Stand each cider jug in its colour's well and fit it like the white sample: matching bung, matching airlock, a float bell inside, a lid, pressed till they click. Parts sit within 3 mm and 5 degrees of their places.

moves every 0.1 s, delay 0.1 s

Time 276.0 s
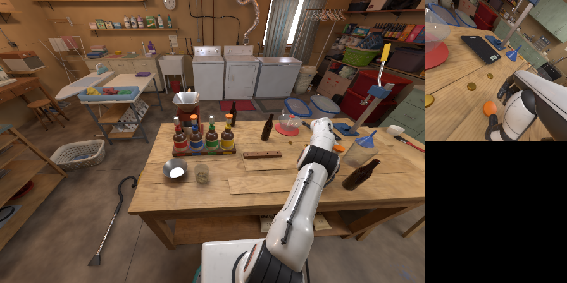C541 R678679424500600500596500530030t522531657i523602658m509562605r486557593l470556585e587593328

hold
hold
hold
R498505500
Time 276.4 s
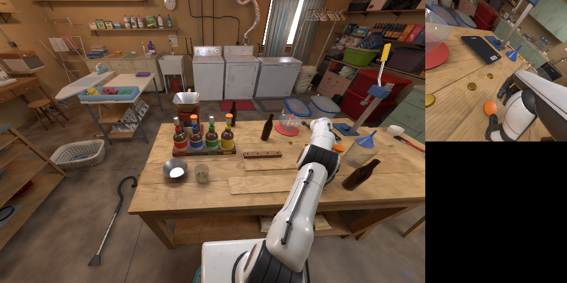C541 R677679424500600500596500530030t522531657i523602658m509562605r486557593l470556585e587592328

R497512501
R497516501
R499514500t501502498i501497498
R500509499t501508498i501492498
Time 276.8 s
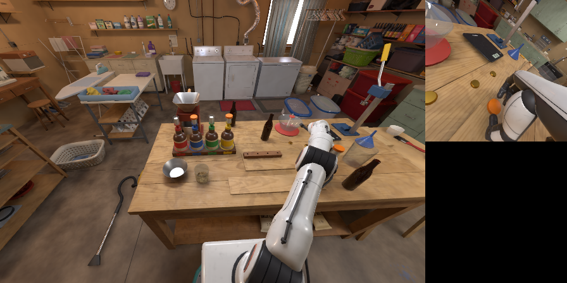C541 R677685425500600500596501530029t523532656i523602658m509562605r486557593l470556585e587595329

R500504499t502511499i502489499
R499499499i500495500
Rt499497500i500499498l500500499
Rt499499499i500496497m500500496r500500497l500500497
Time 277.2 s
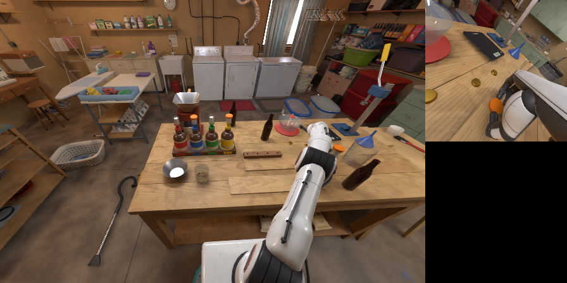C541 R677686425500600500596500530022t524536656i524597657m509562605r486557593l470556585e587596329

Rr500500496l501501496
Rt501505498i501494499m500500495r500500496l501501496
Rm500500495r500500496l501501496
R499497499r500500496l501501497
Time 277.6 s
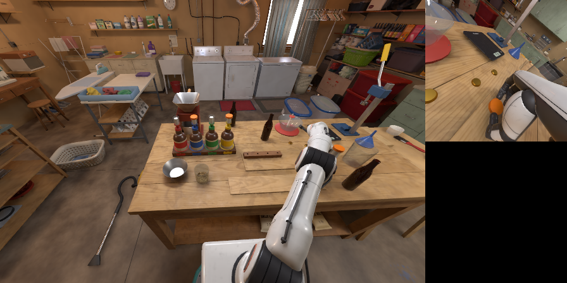C541 R677686425500600500596500530023t523534655i524595656m509562600r486557589l470557580e587596329

R499486499m500500496r500501496l500501497
R497472499501499500500m500500496r500501496l500501497
R492458499501498500500m500500496r499501496l500501497
R485451499500497500500m500500496r499501496l500501497
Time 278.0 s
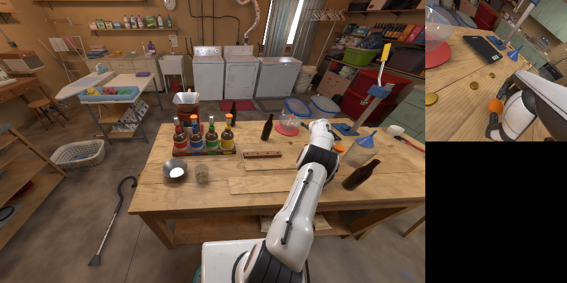C541 R675676425500600501595500531023t523535655i524595656m509562594r486558583l470558575e586589327

R478450501499497500500m500501496l500501497
R472455501499497500500r500502498
R465462501499497501500
R459466502500497501500
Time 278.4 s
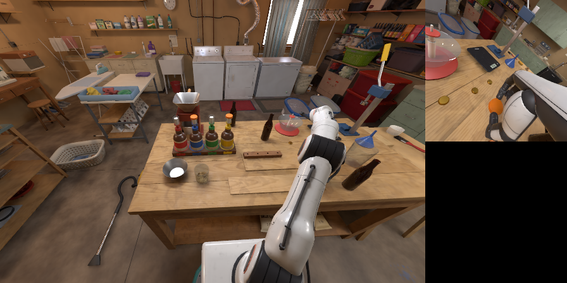C541 R664657426500600500594500535023t523535655i524595656m509563590r486560580l469559573e578575323

R454471503500497500500m500501499r499502499
R450476503499497500500
R448479503499497501500
R447481503499497501500
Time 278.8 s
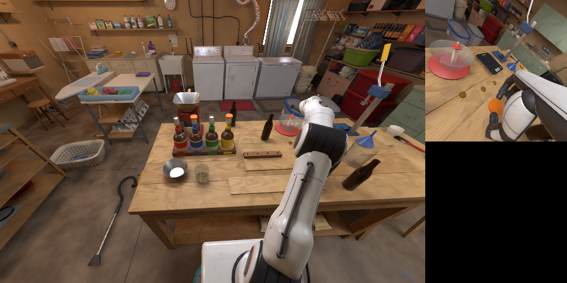C541 R644646427501600501592499539023t523535655i524595656m509564589r485561579l469559572e567562318

R446482503499497501500
R446483504499497501500
R446483504499497501500
R446483503499497501500
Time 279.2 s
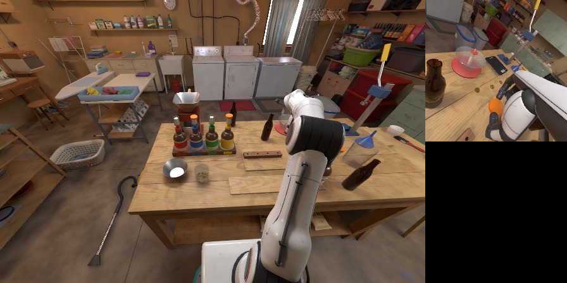C541 R624639429501600501590499543023t523535655i524595656m509564589r485561579l469559572e560556315

R447483503499497501500
R447483504499497501500
R446483504499497502500
R446482503500497501500
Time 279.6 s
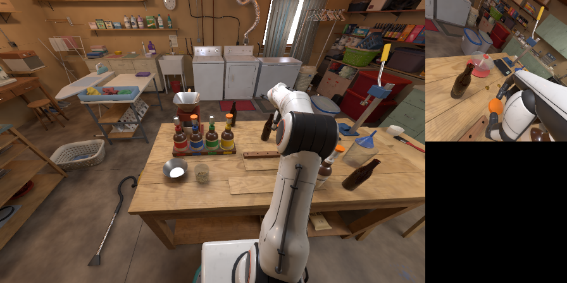C541 R599631431501600500588499547023t523535655i524595656m509564589r485561579l469559572e549549311

R447483503500497501500
R446483504499497501500
R448483504499497501500
R447482504499496501500
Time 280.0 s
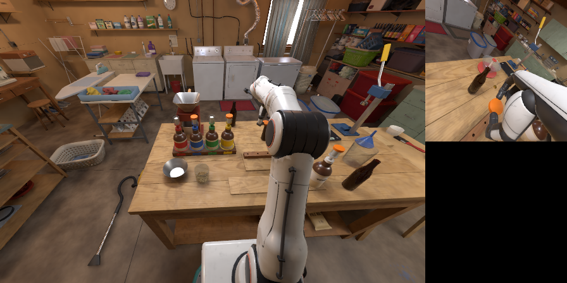C541 R576624433501600501586499551023t523535655i524595656m509564589r485561579l469559572e541547308

R447482503499496501500
R447483504500497501500
R447483504500497501500
R449483503499497501500
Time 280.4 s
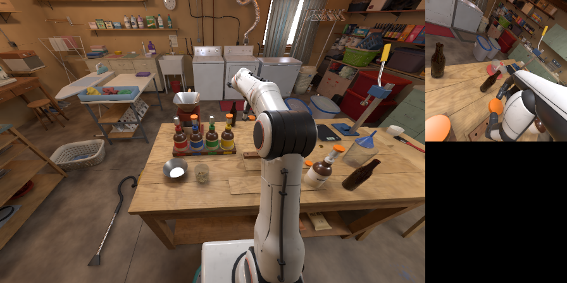C541 R553616435501600501584499555023t523535655i524595656m509564589r485561579l469559572e534547308

R448483503499497501500
R447483504500497501500
R448482504500496501500
R448483503499496501500
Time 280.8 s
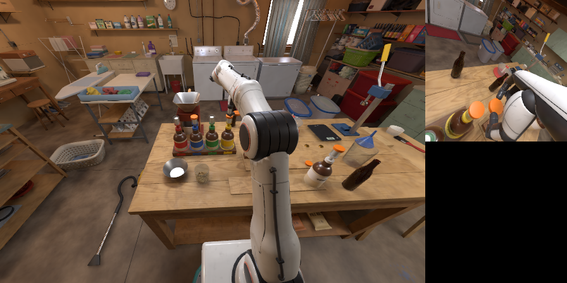C541 R530609437501600501581499559023t523535655i524595656m509564589r485561579l469559572e527549311

R449483503499497501500
R449485504500497501500
R453491504500497501500
R458499503500497501500
